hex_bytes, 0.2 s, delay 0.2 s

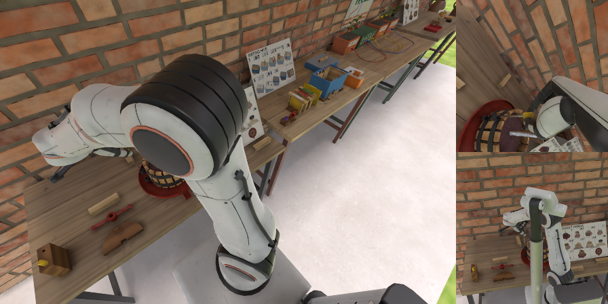R -380 559 468, 35 88 32, -61 -4 79, 1, tips 22 51 176, 24 82 178, 9 64 89, -15 61 79, -31 59 72. Base. Camera 862, 0 77 63, 100 0 0

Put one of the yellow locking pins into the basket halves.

808801845800800800FFF800800800800800800800800800800800800800800800800800800
